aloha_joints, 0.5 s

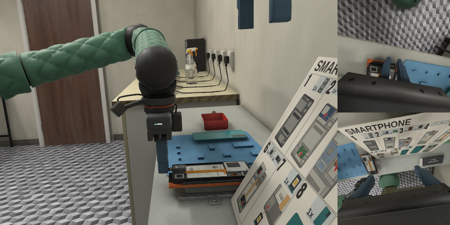R joints 126 48 -106 94 -66 100 -135, 772 -298 1176, 0 0 -100, 0 -100 0, 110. L joints 103 24 -99 112 99 -82 -96, 640 -69 898, 0 0 -100, 6 100 0, 17. Torso joints 517. Camera 643 -675 1147, 2 98 -22, 100 -4 -6
[1.804, 0.412, -1.735, 1.963, 1.732, -1.426, -1.680, 0.16, 2.204, 0.833, -1.842, 1.642, -1.147, 1.745, -2.353, 1.00, 0.517]

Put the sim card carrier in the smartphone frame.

[1.802, 0.413, -1.735, 1.976, 1.730, -1.425, -1.668, 0.29, 2.204, 0.833, -1.842, 1.642, -1.147, 1.745, -2.353, 1.00, 0.517]
